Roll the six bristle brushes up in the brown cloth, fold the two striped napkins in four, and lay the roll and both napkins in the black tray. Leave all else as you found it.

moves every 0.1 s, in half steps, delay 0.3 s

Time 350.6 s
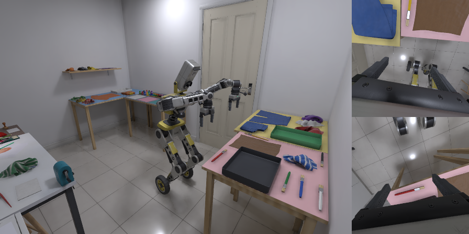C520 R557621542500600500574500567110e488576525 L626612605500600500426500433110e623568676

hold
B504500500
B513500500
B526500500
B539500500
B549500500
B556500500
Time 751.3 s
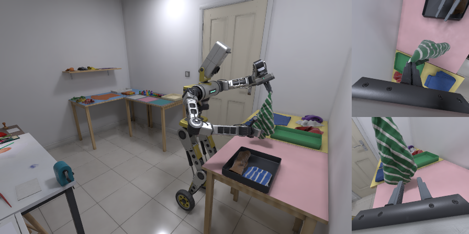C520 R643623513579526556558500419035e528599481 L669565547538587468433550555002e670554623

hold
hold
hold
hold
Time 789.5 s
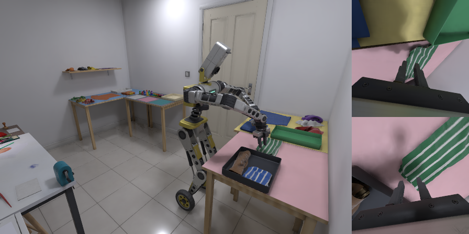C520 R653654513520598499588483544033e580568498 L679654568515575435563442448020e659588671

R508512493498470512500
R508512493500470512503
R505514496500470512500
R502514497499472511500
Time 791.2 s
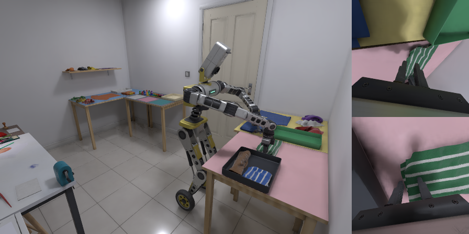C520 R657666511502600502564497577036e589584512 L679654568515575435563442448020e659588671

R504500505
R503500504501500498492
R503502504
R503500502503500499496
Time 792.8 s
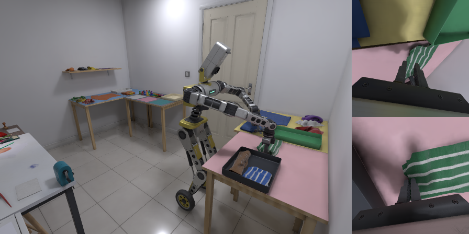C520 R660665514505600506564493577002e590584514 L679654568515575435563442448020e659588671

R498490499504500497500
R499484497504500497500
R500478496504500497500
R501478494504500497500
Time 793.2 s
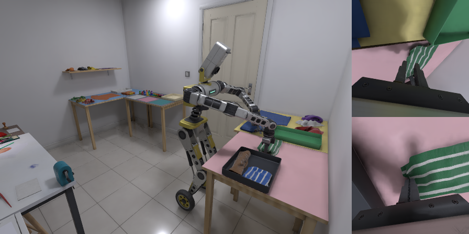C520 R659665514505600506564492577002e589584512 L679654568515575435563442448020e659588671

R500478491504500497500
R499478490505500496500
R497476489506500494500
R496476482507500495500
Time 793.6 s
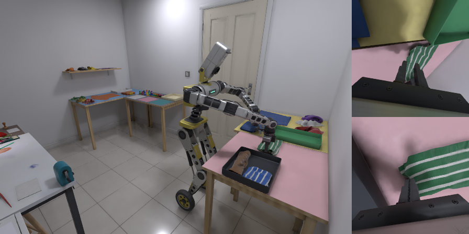C520 R659660512507599509564489576002e587581509 L679654568515575435563442448020e659588671

R496476479507500495500
R495476476507500495500
R494476474506498494500
R493474468505498496500
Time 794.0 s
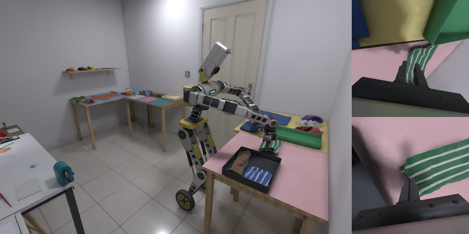C520 R659655509511599513563483576002e584578503 L679654568515575435563442448020e659588671

R493476468506500497500
R495486481
R498496495501500498500
hold
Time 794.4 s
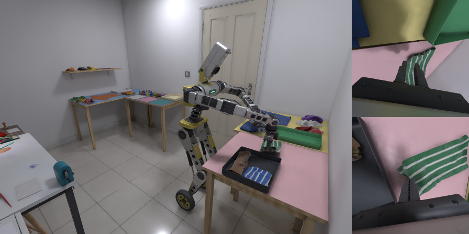C520 R657649503514597518562477575002e580576498 L679654568515575435563442448020e659588671

hold
hold
R494488485497500501500e496482495
R489478471
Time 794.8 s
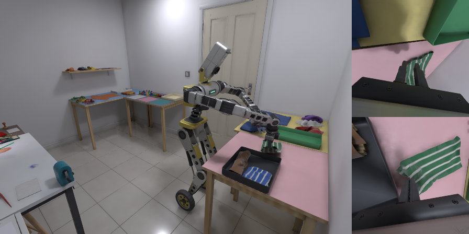C520 R657648502515597519562476575002e579576497 L679654568515575435563442448020e659588671

R486474464496502503500
R483478465496502503500
R483480465495502502500
R480484466
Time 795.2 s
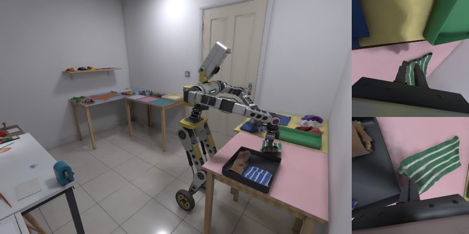C520 R655645496515598517562478575002e578572496 L679654568515575435563442448020e659588671

R478486465496500503500
R477488464496500503500
R476490466497502501500
R473492466498502499500
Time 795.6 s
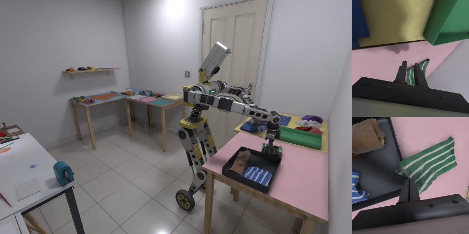C520 R651641489514598513563481575002e574569492 L679654568515575435563442448020e659588671

R471494465
R472494464498500499500
R470494463
R468496463498502499500
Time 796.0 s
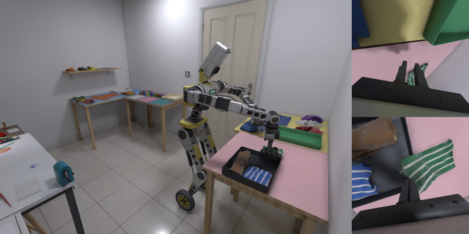C520 R645639481514598512564482575002e568567488 L679654568515575435563442448020e659588671

R466498463
R467500465
R480500479
hold
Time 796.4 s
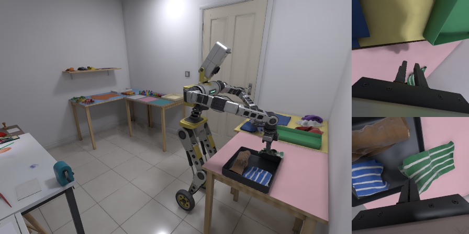C520 R638638473515598510565483574002e562566484 L679654568515575435563442448020e659588671

hold
hold
hold
R483498502501502498500
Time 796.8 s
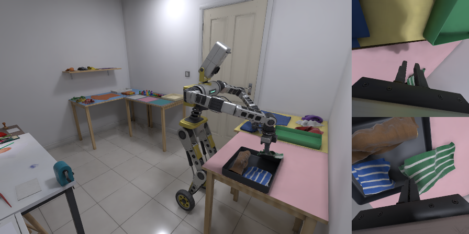C520 R635638470515598510565483574002e559567482 L679654568515575435563442448020e659588671

R468496505
R463496500500502500500
R468498496
R473500487
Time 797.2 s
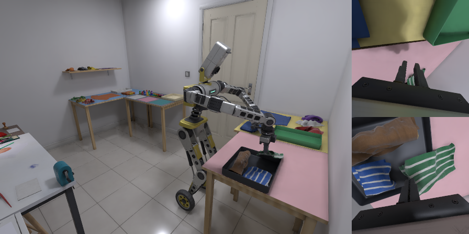C520 R632637471515598510565482574002e555565480 L679654568515575435563442448020e659588671

R476500482
R477500480e482494495
R477502480
R478502478
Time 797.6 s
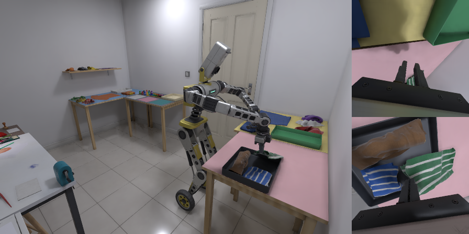C520 R625637468515598510566482573002e549565478 L679654568515575435563442448020e659588671

R478504478
R486502488
hold
R500500500
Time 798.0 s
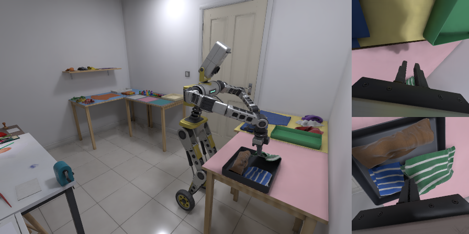C520 R620638464515598510566482573002e545564477 L679654568515575435563442448020e659588670

hold
hold
hold
R497494494
R493490487
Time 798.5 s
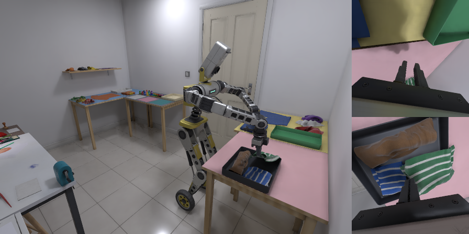C520 R620638463515598510566482573002e545564477 L679654568515575435563442448020e659588670

R494488485
R493490487
R493490487
R493490484
R493488484
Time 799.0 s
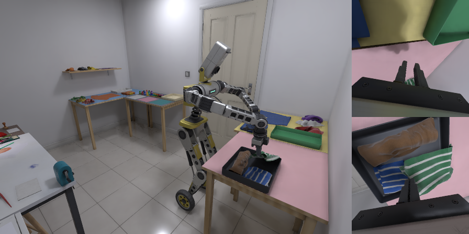C520 R619636461515598510566482573002e544564477 L679654568515575435563442448020e659588670

R493490487
R497494494
R499498497
hold
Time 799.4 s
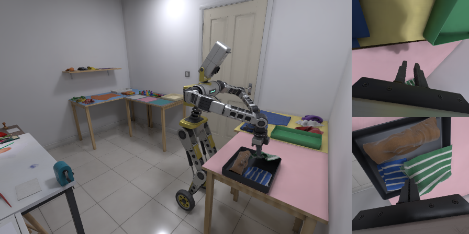C520 R617633457515598510566482573002e543563477 L679654568515575435563442448020e659588670

hold
hold
hold
hold
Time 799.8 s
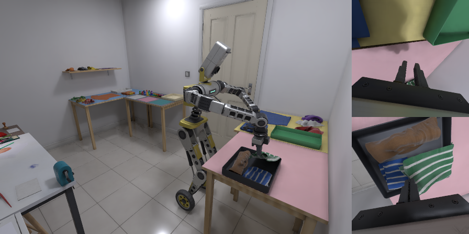C520 R617633457515598510566482573002e543563477 L679654568515575435563442448020e659588670

hold
hold
hold
hold
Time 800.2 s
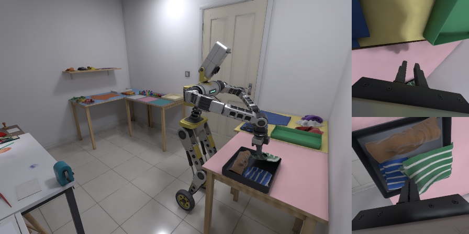C520 R617633457515598510566482573002e543563477 L679654568515575435563442448020e659588670

hold
R497510496501502498500
R493518492
R492522489501502498500
R494520490
R494520490502500497500
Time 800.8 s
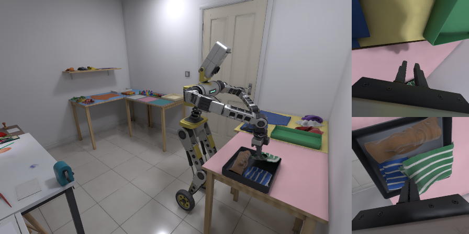C520 R616635456516598511566482573002e542564476 L679654568515575435563442448020e659588670

R492520489
R492518489501500498500
R492516489501502498500
R491516488
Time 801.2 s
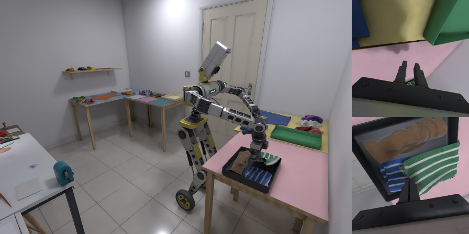C520 R614640454517598512566480572002e541567476 L679654568515575435563442448020e659588670

R491514488502502497500
R492514489
R492514489
R492512489501500498500
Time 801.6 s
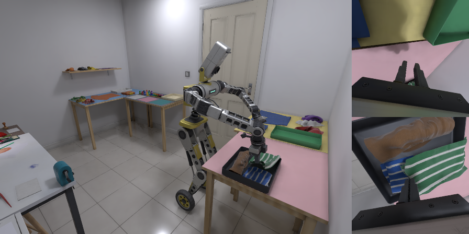C520 R613643451519597512567478571002e540569476 L679654568515575435563442448020e659588670

R491512488502500497500
R490512485
R492508486499502497500
R497504494
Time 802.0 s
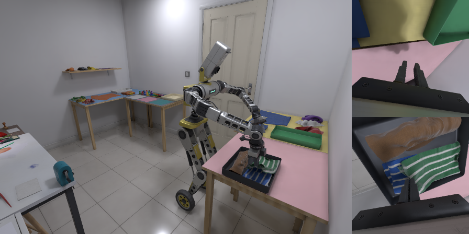C520 R611646448521597513567476571002e540571476 L679654568515575435563442448020e659588670

R498502499
hold
hold
R498492499
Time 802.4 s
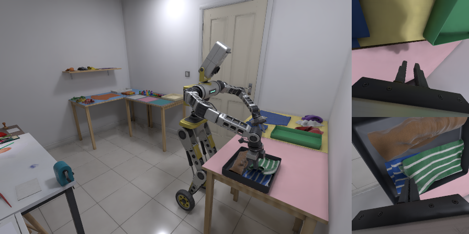C520 R610647447522597513567476570002e539572476 L679654568515575435563442448020e659588670

R496484500499502502500
R496480500499504502500
R497482501499504502500
R498482499499502502500
R497484501498502503500
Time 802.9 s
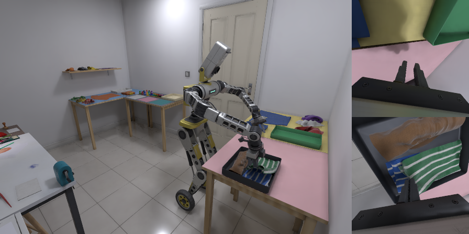C520 R609644447521597512568477569002e538571476 L679654568515575435563442448020e659588670

R497490501
hold
hold
hold
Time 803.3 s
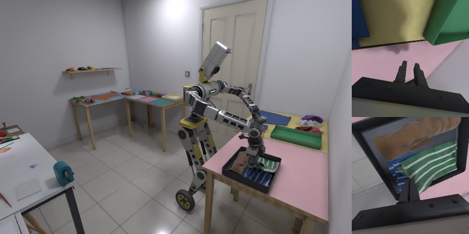C520 R608641447520597510570479568002e537569475 L679654568515575435563442448020e659588670

R512498507499498502500
R523496515495498504500e525486505 Le501500498
R528494520492498507500
R528492520493496508500
R528492520494496506500
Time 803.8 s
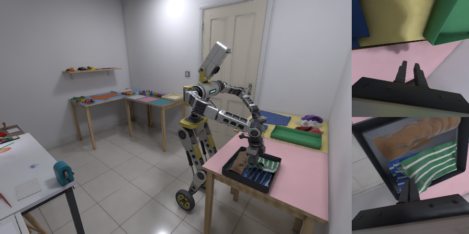C520 R610641448519598510569480569002e540567476 L679654568515575435563442448020e659588670

R527492522494496506500
R526490524493496508500
R526488524493496508500
R526486524494496506500
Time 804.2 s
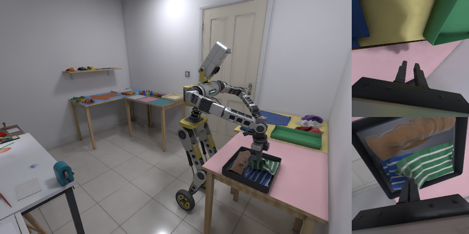C520 R616639452513599505568487572002e546565477 L679654568515575435563442448020e659588670

R526486524494496506500
R526488524493496508500
R525492521492496507500
R523500520493498505500
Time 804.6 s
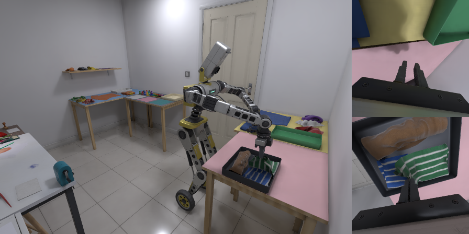C520 R622637457508600501567494574002e552563479 L679654568515575435563442448020e659588670

R520506521494498506500
R517514519493498508500
R516520516492498507500
R516522516493500505500
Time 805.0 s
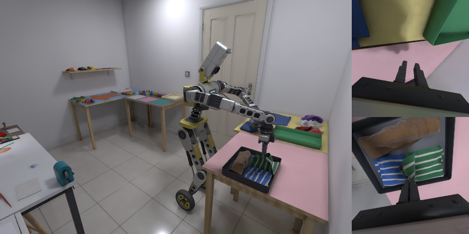C520 R627636462503600495565502576002e559562482 L679654568515575435563442448020e659588670

R517522519493500505500
R517522519493500505500
R515524518494500506500
R515526518495500504500
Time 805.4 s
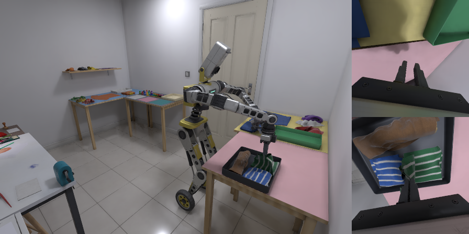C520 R631640466498599490564509576002e565564486 L679654568515575435563442448020e659588670

R516526520495500504500
R518526521493500505500
R517528519493500505500
R517528519495500504500
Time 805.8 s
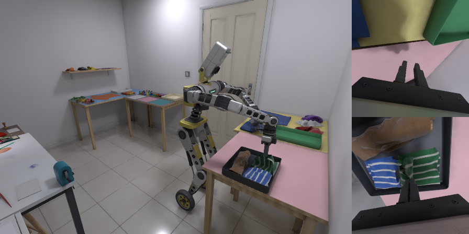C520 R635646470494599486564515576002e571567490 L679654568515575435563442448020e659588670

R519528520495500504500
R518528521494500503500
R518526521494500503500
R511516513
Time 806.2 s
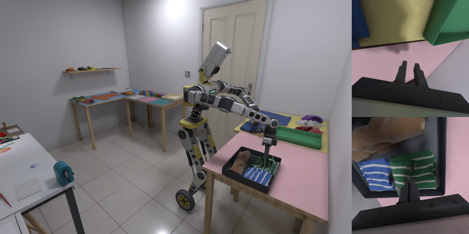C520 R638652475491598481563520575002e578572496 L679654568515575435563442448020e659588670

hold
hold
hold
hold
